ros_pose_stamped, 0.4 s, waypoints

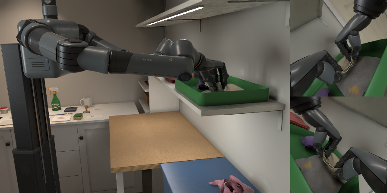R 762 -169 1275, 32 27 -91, 70 57 42, 0, tips 14 38 124, 24 52 125, 6 54 125, -13 48 121. L 741 -98 1275, 40 -7 -91, -89 19 -41, 1, tips 16 -36 124, 24 -52 125, 6 -55 125, -13 -48 122. Base. Camera 643 -1172 1463, -15 96 -22, 99 14 -4
right_pose: {position: {x: 0.7618, y: -0.1689, z: 1.2747}, orientation: {x: 0.418, y: 0.883, z: 0.195, w: 0.087}}
right_gripper: {position: 0.0000}
right_thumb: {thumb_x: 0.0143, thumb_y: 0.0381, thumb_z: 0.1238}
right_index: {index_x: 0.0239, index_y: 0.0519, index_z: 0.1254}
right_middle: {middle_x: 0.0056, middle_y: 0.0537, middle_z: 0.1254}
right_ring: {ring_x: -0.0126, ring_y: 0.0479, ring_z: 0.1211}
left_pose: {position: {x: 0.7411, y: -0.0982, z: 1.2747}, orientation: {x: -0.617, y: 0.759, z: -0.156, w: 0.138}}
left_gripper: {position: 0.0008}
left_thumb: {thumb_x: 0.0161, thumb_y: -0.0364, thumb_z: 0.1235}
left_index: {index_x: 0.0239, index_y: -0.0521, index_z: 0.1254}
left_middle: {middle_x: 0.0056, middle_y: -0.0552, middle_z: 0.1253}
left_ring: {ring_x: -0.0126, ring_y: -0.0477, ring_z: 0.1215}
base: {forward: 0.0000, left: 0.0000, turn_left: 0.000}

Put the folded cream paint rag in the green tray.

right_pose: {position: {x: 0.7497, y: -0.1740, z: 1.2685}, orientation: {x: 0.420, y: 0.889, z: 0.167, w: 0.077}}
right_thumb: {thumb_x: 0.0207, thumb_y: 0.0714, thumb_z: 0.1077}
right_index: {index_x: 0.0220, index_y: 0.0308, index_z: 0.1156}
right_middle: {middle_x: 0.0056, middle_y: 0.0426, middle_z: 0.1196}
right_ring: {ring_x: -0.0131, ring_y: 0.0477, ring_z: 0.1211}
left_pose: {position: {x: 0.7289, y: -0.1009, z: 1.2689}, orientation: {x: -0.621, y: 0.763, z: -0.132, w: 0.119}}
left_gripper: {position: 0.0000}
left_thumb: {thumb_x: 0.0211, thumb_y: -0.0674, thumb_z: 0.1093}
left_index: {index_x: 0.0220, index_y: -0.0316, index_z: 0.1154}
left_middle: {middle_x: 0.0056, middle_y: -0.0444, middle_z: 0.1194}
left_ring: {ring_x: -0.0122, ring_y: -0.0471, ring_z: 0.1212}
base: {forward: 0.0002, left: 0.0000, turn_left: 0.000}
